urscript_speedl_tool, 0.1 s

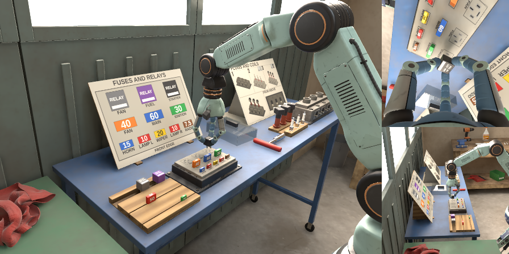R 82 412 903, 1 100 -1, -72 1 69, 26, tips 0 -19 145, 20 12 145, -19 11 146. Base. Camera 507, 2 38 92, 100 -4 0

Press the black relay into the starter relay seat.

speedl(in_tool([0.000, 0.001, 0.040, -0.08, -0.02, 0.00]), a=5)
rq_move(235)
set_thumb([0.000, 0.000, 0.000])
set_index([0.000, 0.000, 0.000])
set_middle([0.000, 0.000, 0.000])
set_base([0.000, 0.000, 0.00])
